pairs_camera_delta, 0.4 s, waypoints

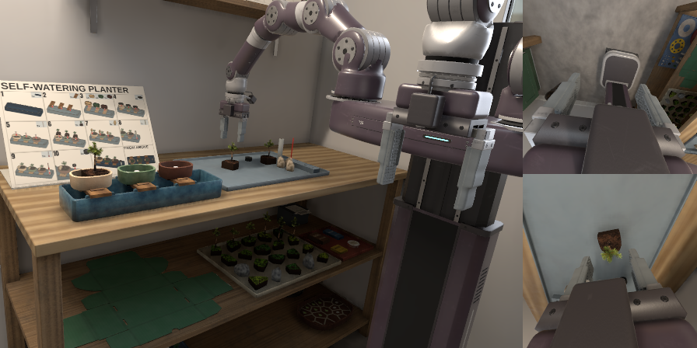R -103 -132 1377, -10 96 27, -87 -22 45, 61. L 205 15 494, -10 96 27, -65 -27 71, 94. Base. Camera 380, 10 -96 -27

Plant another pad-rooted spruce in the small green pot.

R: position x=-9 y=+82 z=+23 rotation rx=+0.2 ry=+0.2 rz=+0.0 | L: position x=+0 y=+0 z=+0 rotation rx=+0.0 ry=+0.0 rz=-0.1 | base forward=+0 left=+0 turn_left=+0.0
